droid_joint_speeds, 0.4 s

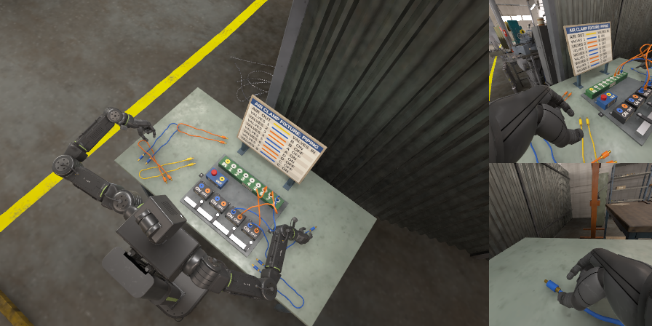R joints 27 50 -42 85 -2 -70 149, 585 -461 39, 71 -6 -70, -8 -100 0, 14, tips 12 20 104, 13 58 105, 5 37 62, -8 34 55, -18 32 50. L joints 108 106 -100 104 127 -70 -9, 373 419 282, -15 -55 -82, -97 25 0, 14, tips 12 -21 104, 13 -58 105, 5 -36 62, -9 -34 55, -18 -33 50. Torso joints 813. Base. Camera -6 -303 1652, 38 19 -90, 62 -78 10

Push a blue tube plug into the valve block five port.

[0.30, -0.42, 0.02, -0.62, -0.16, -0.19, 0.11, 0.82, 0.000, 0.000, 0.000, 0.000, 0.000, 0.000, 0.000, 0.000, 0.000, 0.000, 0.000, 0.000, 0.000, 0.000, 0.000, 0.00, 0.00, 0.00, 0.00, 0.00, 0.00, 0.00, 0.83, 0.000, 0.000, 0.000, 0.000, 0.000, 0.000, 0.000, 0.000, 0.000, 0.000, 0.000, 0.000, 0.000, 0.000, 0.000, 0.000, 0.000, 0.000, 0.000]
